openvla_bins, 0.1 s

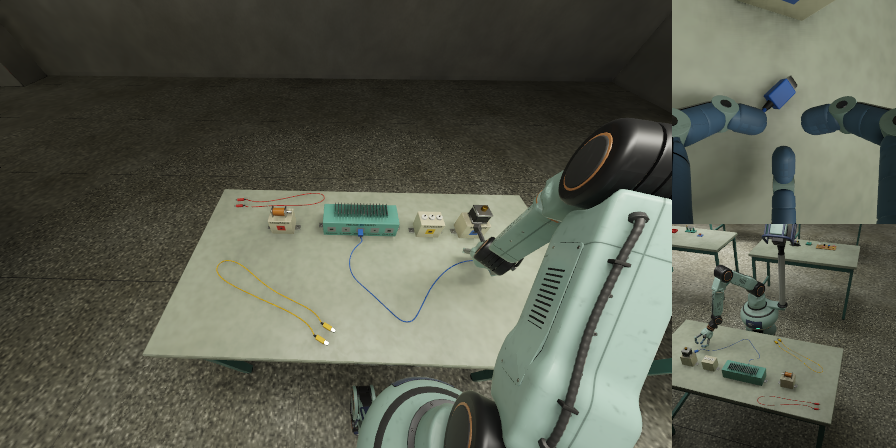R 520 109 784, 47 11 88, 85 19 -48, 28, tips 0 -22 133, 19 11 133, -19 11 133. Base. Camera 736, 0 -63 -78

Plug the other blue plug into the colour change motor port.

128 129 129 126 128 127 50 128 128 128 128 128 128 128 128 128 128 128 128
